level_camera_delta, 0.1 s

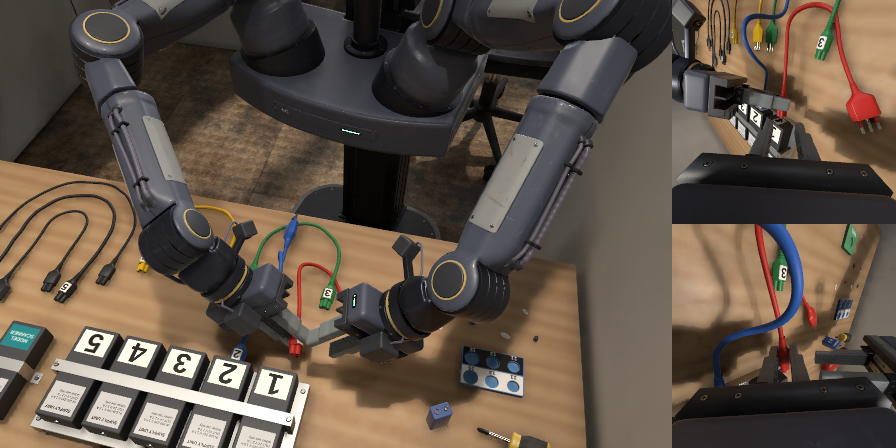R -55 688 345, 63 75 -20, 77 -64 -1, 15. L -12 649 318, -70 72 6, 71 70 -5, 31. Camera 739, 0 78 63, 100 0 0

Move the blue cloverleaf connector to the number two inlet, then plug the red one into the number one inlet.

R497500496503505517485 L540473493492501490500
